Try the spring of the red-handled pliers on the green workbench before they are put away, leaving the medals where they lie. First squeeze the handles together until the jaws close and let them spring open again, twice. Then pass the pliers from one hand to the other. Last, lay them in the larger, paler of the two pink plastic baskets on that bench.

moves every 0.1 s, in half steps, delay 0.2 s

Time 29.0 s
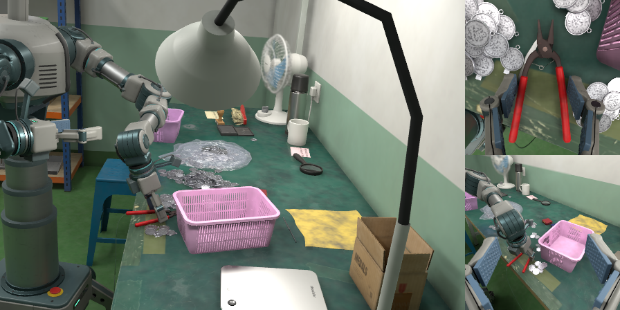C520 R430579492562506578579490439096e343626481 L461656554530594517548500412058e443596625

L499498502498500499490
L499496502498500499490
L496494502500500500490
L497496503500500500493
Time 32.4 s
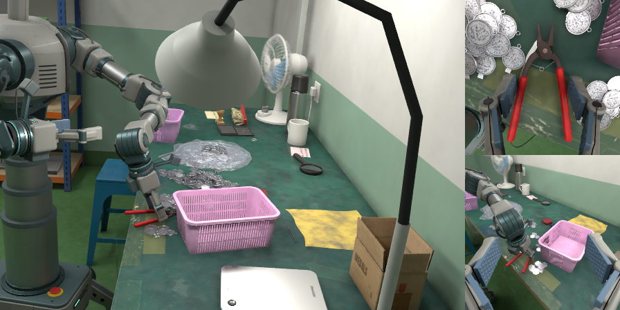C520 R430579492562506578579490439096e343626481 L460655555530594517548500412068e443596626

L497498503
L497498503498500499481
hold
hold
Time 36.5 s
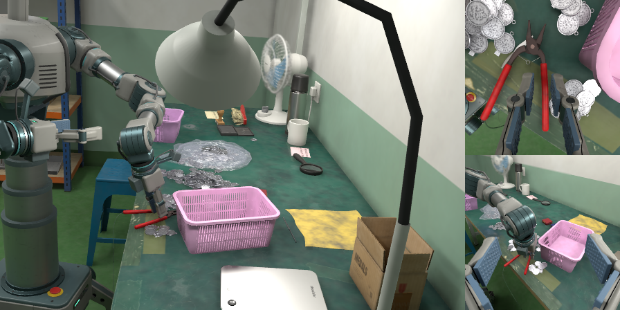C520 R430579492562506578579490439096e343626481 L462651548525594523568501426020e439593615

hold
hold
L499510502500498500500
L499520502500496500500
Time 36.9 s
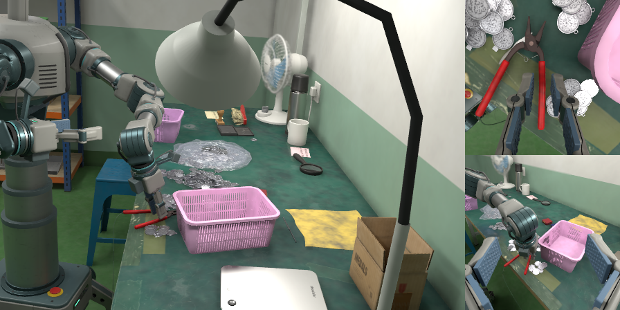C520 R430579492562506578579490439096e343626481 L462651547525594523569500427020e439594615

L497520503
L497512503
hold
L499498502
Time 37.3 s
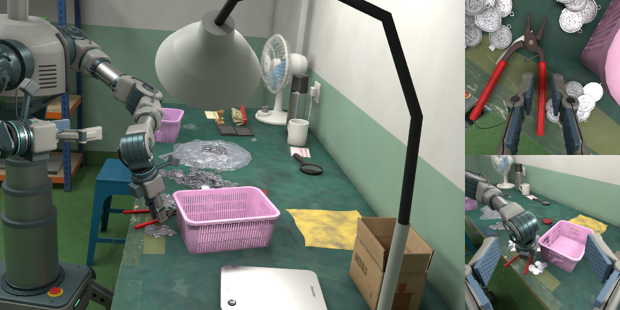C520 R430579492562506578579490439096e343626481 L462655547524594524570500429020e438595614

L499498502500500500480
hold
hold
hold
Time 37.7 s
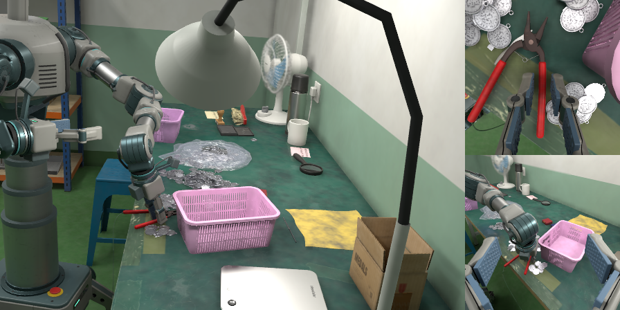C520 R430579492562506578579490439096e343626481 L462655547524594524570500429018e438595614

R497496503500500500460 L497494503
R499498504500500500460 L499482502
R499500507502498501460 L499464502
R499502510503498503460 L497446503496504499500
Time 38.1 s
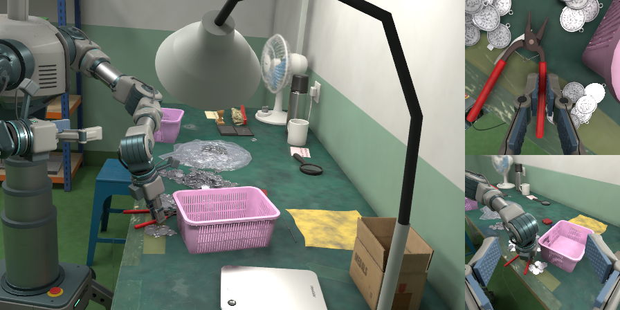C520 R430579492562506578579490439096e343626481 L462655547524594524570500429008e438595614

R499502510505498504460 L497434503490508496500
R499504513505498504480 L496430502482512493500
R501506514506496505500 L493434502477516490500
R501506517506496505500 L494436500472520489500
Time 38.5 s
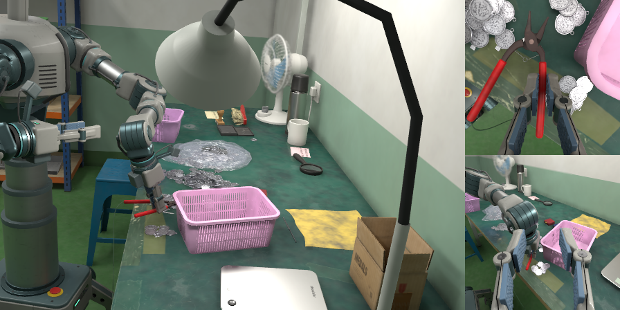C520 R430580493561505579579493440032e342627481 L462645547526594519568496427008e441592617

R501506517508496507500 L496438502472522489500
R501508517508494507500 L496436502472520489500
R503510518509494508500 L494436500472520489500
R504512520508494509500 L493438499472520489500
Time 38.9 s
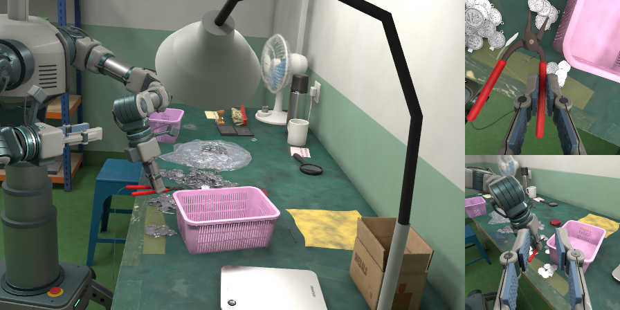C520 R431582496558504581581499442030e342628482 L461632547535593497556476421008e447588629

R503514521508494509500 L492440501474520491500
R503512521511494509500 L492446501472520489500
R503512521511494509500 L489454501472522489500
R503512521511494509500 L485464503472522489500
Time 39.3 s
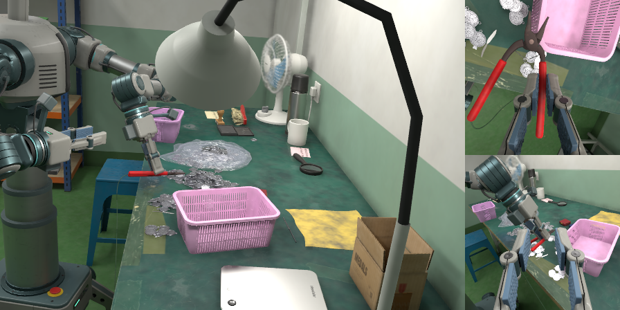C520 R432585499554502584584508446030e342628483 L460619547540587473541456420008e450587639

R503514521511494509500 L483470504471520491500
R503514521511494509500 L482476503471520491500
R504512522509494511500 L482478503471522488500
R504512522509494511500 L482478503471522488500
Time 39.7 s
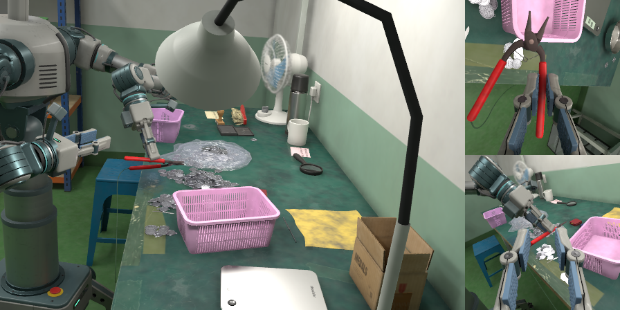C520 R433589504550499587585518451030e342630485 L457611547541576449525437426008e451589651

R502512523511494509500 L480476504472520489500
R502512523511494509500 L480478504472520489500
R503512521511494509500 L480478504471522488500e483526547
R504514522511494509500 L480476504469522489500e483524547
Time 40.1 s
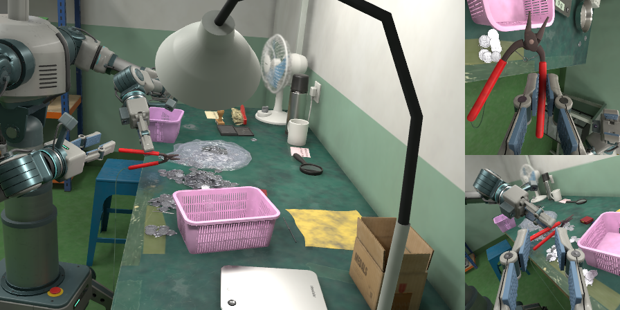C520 R434592508546496589586528457030e342631486 L454607547537560429508422438008e449595661

R504514522511494509500 L480476504471520491500e482524542
R503512521509494508500 L480476504472520489500e480524538
R503512521509494508500 L480476504471520488500e479522537
R503512521511494509500 L479478506469522489500e475530532
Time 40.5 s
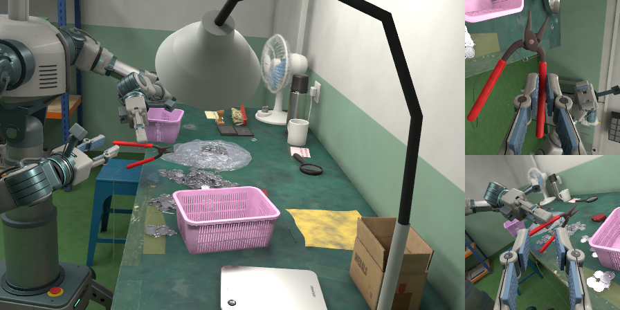C520 R436596512542491590585538464030e343633488 L450603547529540413493410456008e445601671

R504510522509494511500 L479478506472522489500e474534527
R504506522508494509500 L481478507472520489500e476530522
R504504522508494507500 L481476507469520489500e481520518
R504502522508496507500 L479478506469522489500e491508516
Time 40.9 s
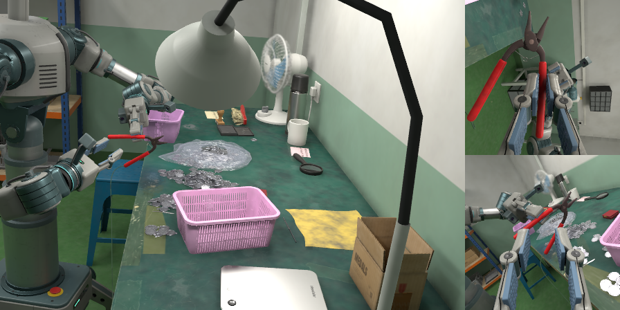C520 R437599517539488591584546471030e344634489 L446599548517519403479405478008e440607678

R506498524508496507500 L480476504471520488500e502488513
R506496524506496505500 L482476506472520489500e513470509
R506494521505498504500 L481476507474520491500e522460506
R504494520505498504500 L485480508477516490500
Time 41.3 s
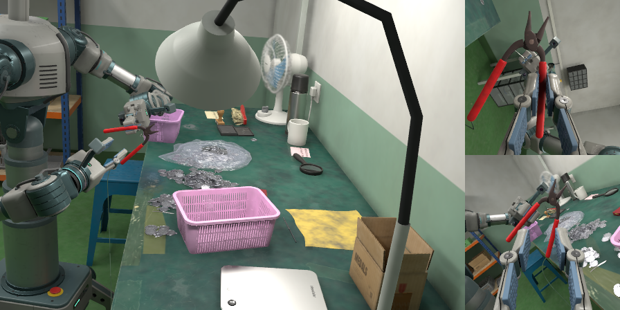C520 R438600521536484592582552477030e345635491 L442594549503497400470405502008e437609682

R504494517505498504500 L485484508481514491500
R503494515 L488486505485512495500
R501494511502498501500 L490490502490508496500
R499494507 L493494502494504498500
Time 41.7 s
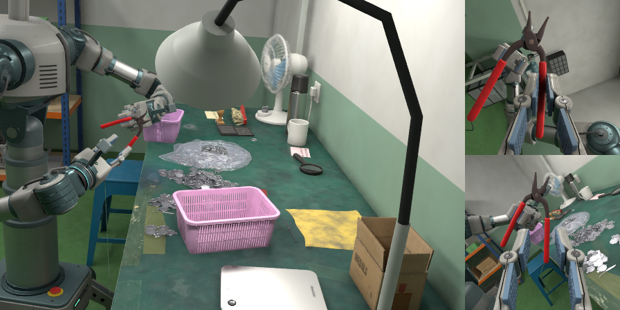C520 R440599525535482592581555481030e347636491 L439591550489480403464409522008e441602683

hold
L497496503
hold
hold
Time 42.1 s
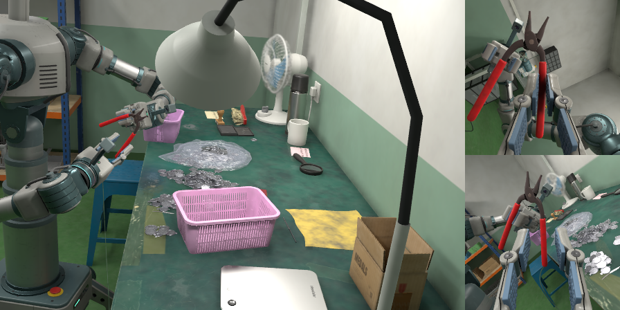C520 R440599526534481592581556482030e347636492 L438590550485476404464411528008e442600682

hold
R497496503
R496494505
hold
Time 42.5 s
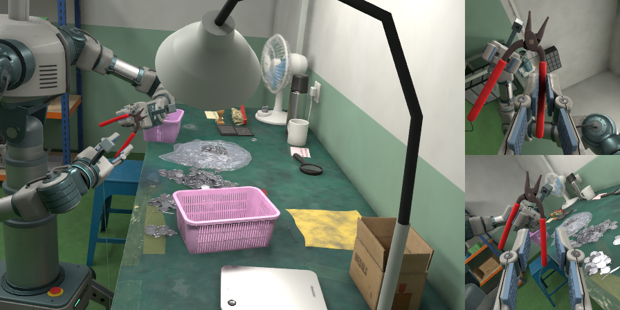C520 R440599526534481592581556482030e347636492 L438590550485476404464411528008e442600682

hold
hold
R501500517503500500500
R504504532504498498500
R508506546505496497500
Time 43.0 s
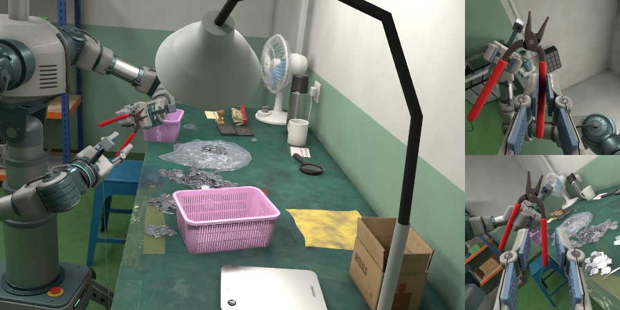C520 R440599527534481592581556482030e347636492 L438590550485476404464411528008e442600682

R509504553505496497496
R509498548
R507494535501498498500
R503494518
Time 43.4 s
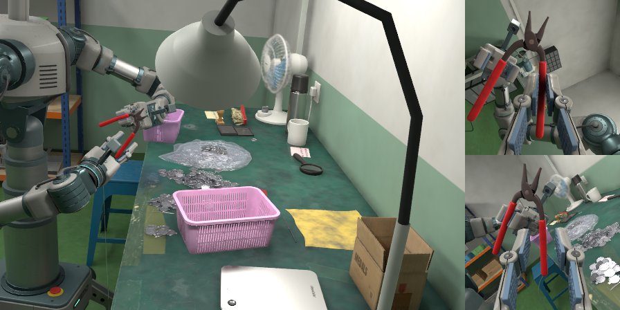C520 R442600535532477592582556486028e349639496 L438590550485476404464411528008e442600682

R499496507
hold
R499498502500500500474
R499496502
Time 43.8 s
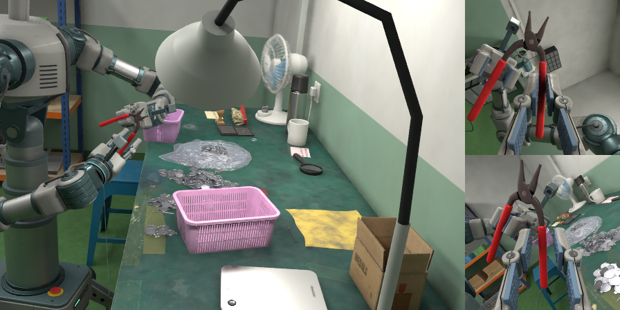C520 R443600540531476592582555487026e351640498 L438590550485476404464411528008e442600682

hold
hold
hold
hold
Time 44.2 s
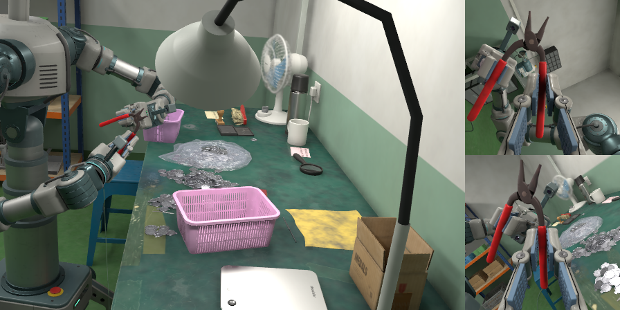C520 R443600540531476592582555487008e351640498 L438590550485476404464411528008e442600682

hold
hold
L499496502500500500521
hold
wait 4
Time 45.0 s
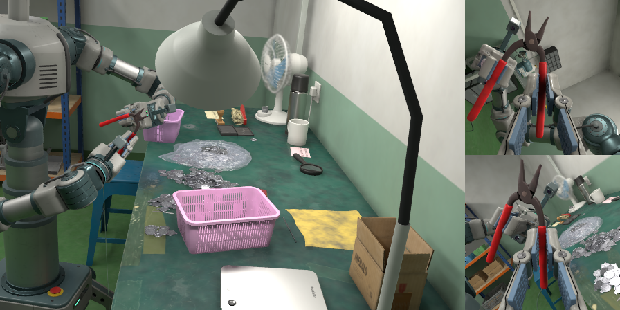C520 R443600540531476592582555487008e351640498 L438590550485476404464411528008e442600682

hold
L497498503
L499500513
L502504531
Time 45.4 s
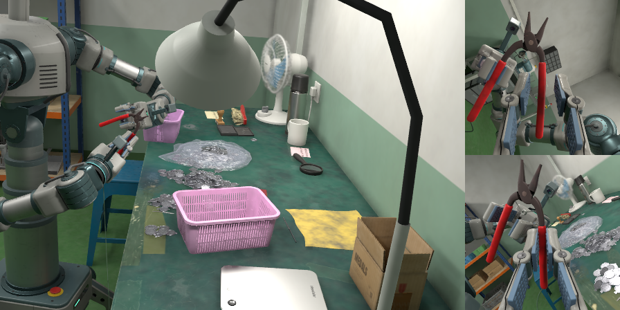C520 R443600540531476592582555487008e351640498 L438590550485476404464411528030e442600682

R500498503497502500500 L507510553
R506498502493502502500 L508514573
R513500501489500504500 L510516580e478470565
R521502500482500506500 L510516577
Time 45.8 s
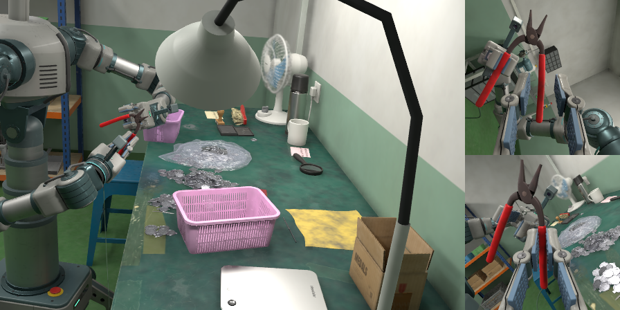C520 R444600540531477592582555486008e351640497 L439592558485476404464411528030e441598688

R530504499475502507500 L509512563
R537506497471504509500 L506508548
R541506496468504509500 L504504530
R542508494464504511500
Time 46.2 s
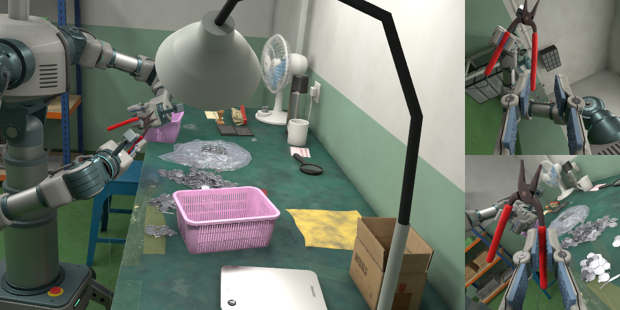C520 R449601539533493594579556477008e355636491 L441595573485476404464411528029e436592701

R545508494464504511500 L497498503
R545508494464502511500
R544506495464502511500
R544506495464504511500
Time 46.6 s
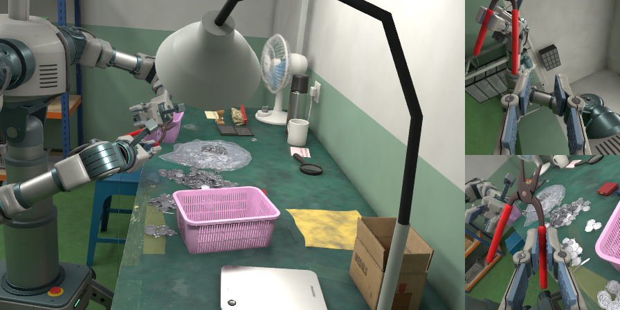C520 R459604538534519592574554461008e365627480 L442596575485476404464411528029e435590704

R544506495464504511500
R544508495464504511500
R545508494464504511500e570466502
R548510494464504511500
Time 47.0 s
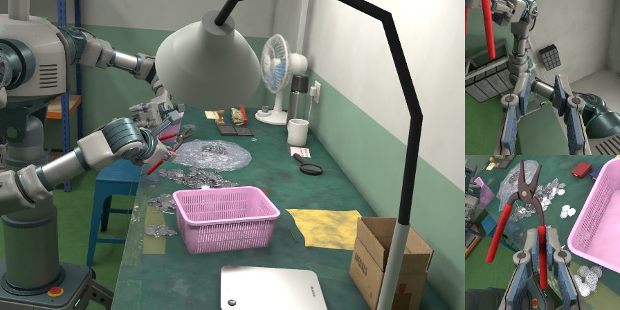C520 R469606537533546582569548446008e378616474 L442596575485476404464411528029e435590704

R549512495464504511500
R549514495462504510500
R551514494462502510500
R552516495464502511500
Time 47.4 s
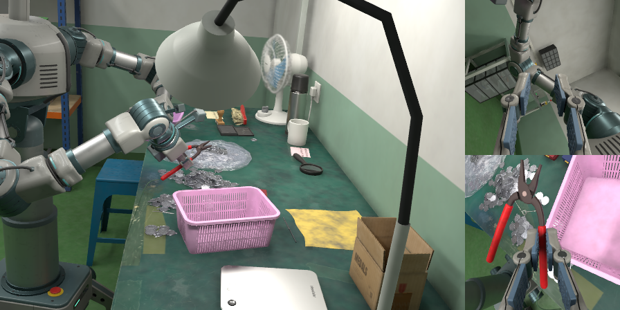C520 R480609535530569566564537432008e393609475 L442596575485476404464411528029e435590704

R553518493464504511500
R553518493464504511500
R552516492465502510500
R551516494464502508500
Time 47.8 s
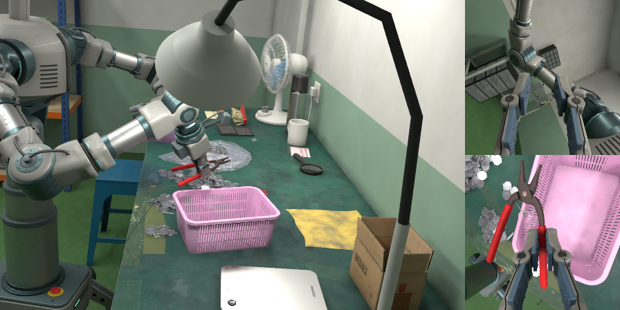C520 R492614533525586544560522423008e408601481 L442596575485476404464411528029e435590704

R546516495467504508500
R539512497472502508500
R531510498479502506500
R523506498483502504500
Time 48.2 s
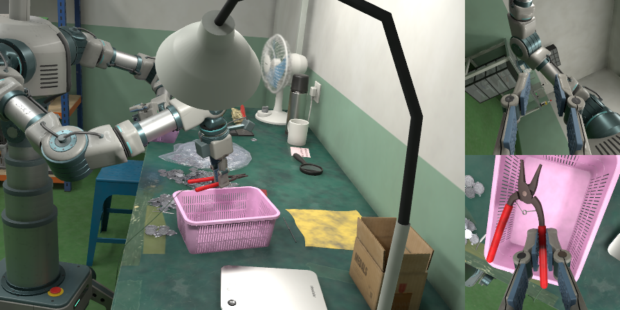C520 R503618531519596521557507418008e421593491 L442596575485476404464411528029e435590704

R511502499490500502500
R503498500
hold
R497498500500500500500
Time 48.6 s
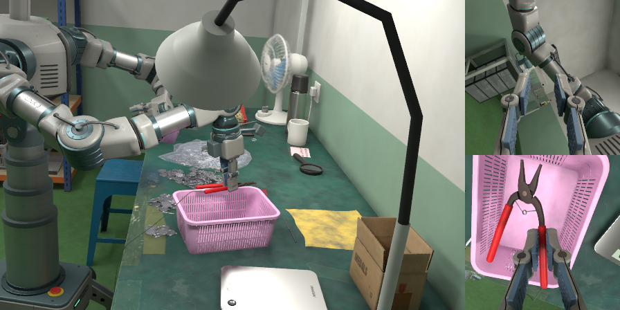C520 R508619531516598511556500417008e427589497 L442596575485476404464411528029e435590704

hold
R497496503 L499498502
hold
R496494502
hold
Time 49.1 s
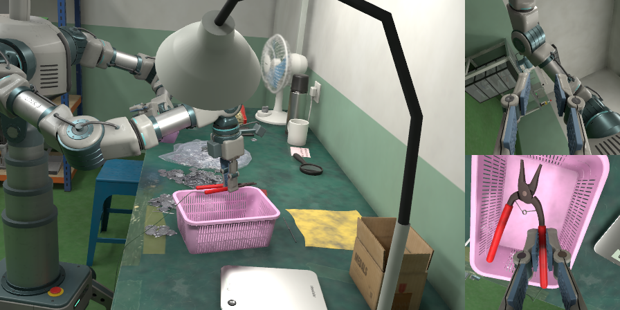C520 R508620531516598510556500417008e427589497 L442596575485476404464411528029e434590704

hold
hold
R498510499
R497528497501502498500
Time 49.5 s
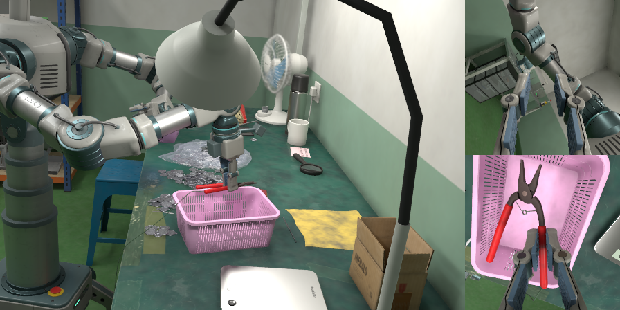C520 R508619531516598511556500417008e427589497 L442596575485476404464411528029e434590704

R497548497
R497562497
R496574499
R496578499
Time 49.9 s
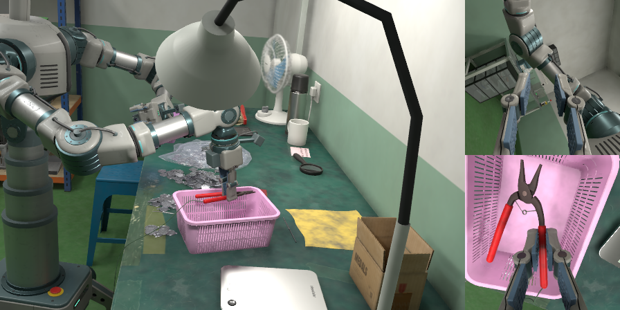C520 R508627530516598511555500417008e426592497 L442596575485476404464411528029e434590704

R497570500e491534513
R497558500e494530516
R496546502
R496536502
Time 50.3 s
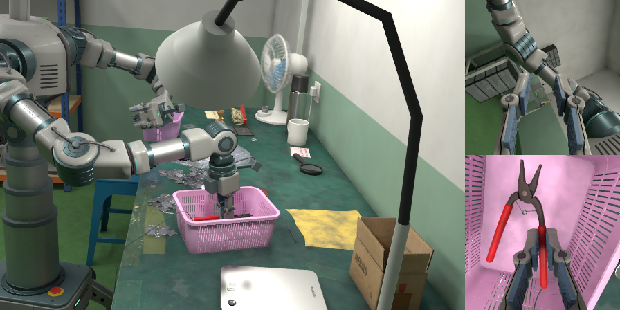C520 R508644530516598511555500417008e423599498 L442596575485476404464411528029e434590704

R497528500
R497524500
R497512500
hold
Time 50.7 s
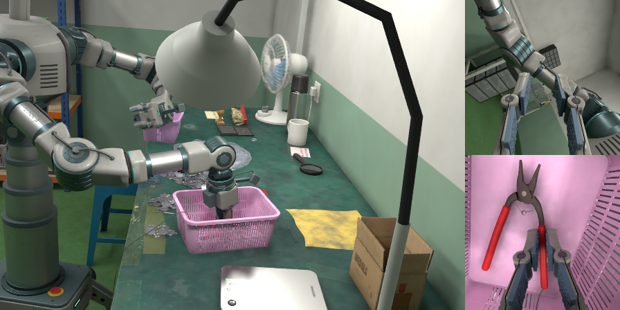C520 R508652530516598511555500417008e422603499 L442596576485476404464411528029e434590704

hold
hold
R499496502500500500514
R499494502500500500518
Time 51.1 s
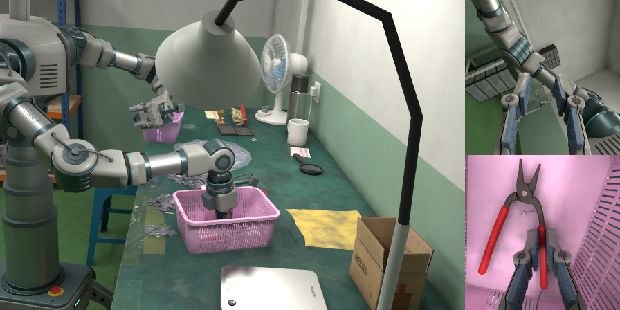C520 R508653530517598511555500417008e422604499 L442596575485476404464411528029e434590704

hold
hold
hold
R497494500
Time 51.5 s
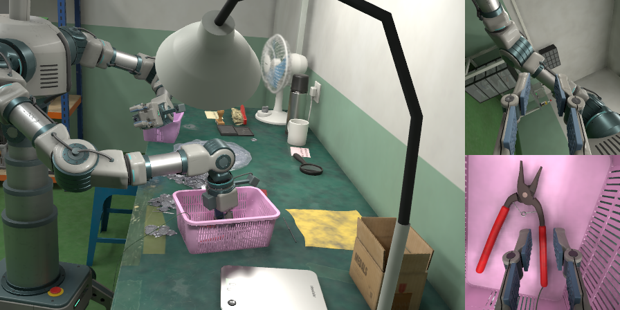C520 R508653530517598511555500417026e422603499 L442596575485476404464411528029e434590704

R497480500
R498462499
R500442500
R499430502
R499416502
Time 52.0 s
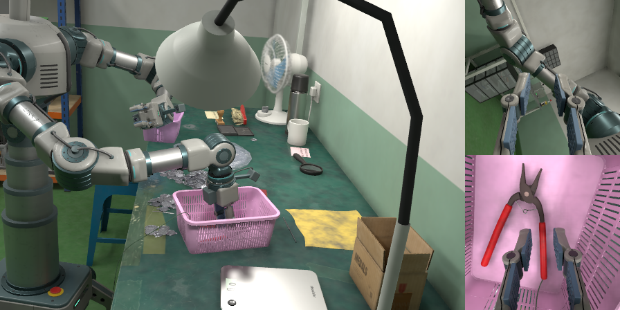C520 R508648530517598511555500417026e422602499 L442596575485476404464411528029e434590704

R497406500
R494402498
R488406495
R485418495
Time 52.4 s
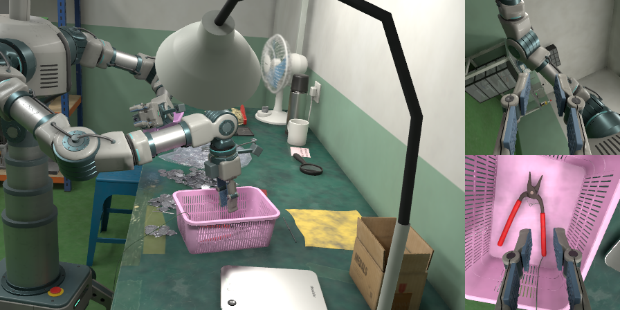C520 R507630530517598511555500417026e424595497 L442596575485476404464411528029e434590704

R486434498
R489450498e507486504
R491464498
R494480500
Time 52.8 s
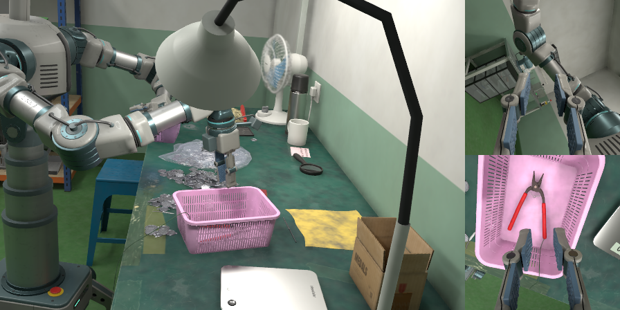C520 R505614529517598511555500417026e425588494 L442596575485476404464411528029e434590704

hold
R497496500
hold
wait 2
R498498499
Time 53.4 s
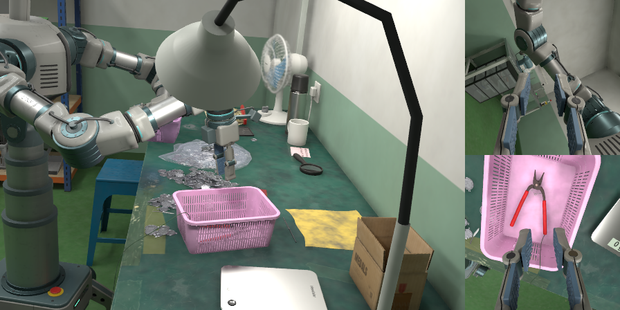C520 R504611529517598511555500417026e426587494 L442596575485476404464411528029e435590704

R498500499
hold
hold
hold
hold
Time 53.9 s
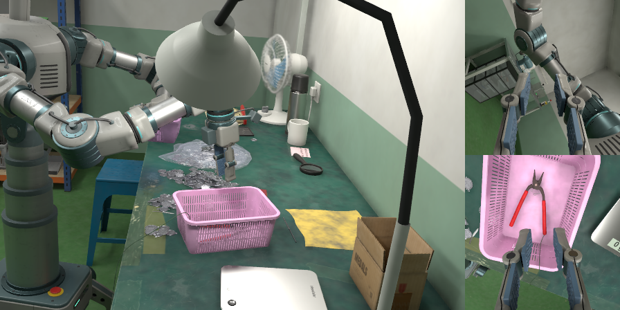C520 R504611529517598511555500417026e426587494 L442596575485476404464411528029e434590704

hold
hold
hold
hold
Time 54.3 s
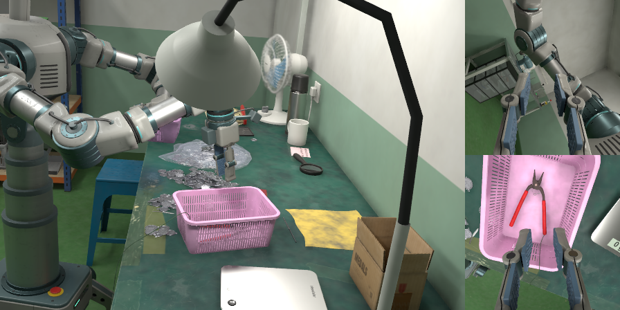C520 R504611529517598511555500417026e426587494 L442596575485476404464411528029e434590704

hold
hold
hold
hold
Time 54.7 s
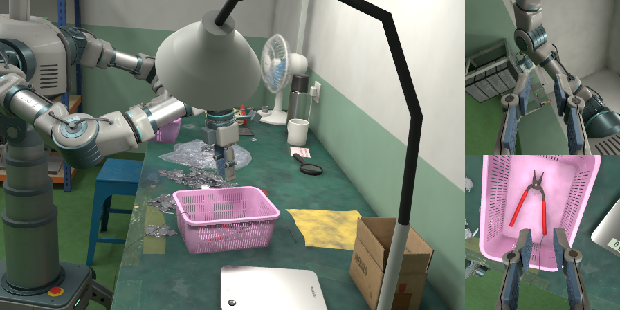C520 R504611529517598511555500417026e426587494 L442596575485476404464411528029e434590704

done
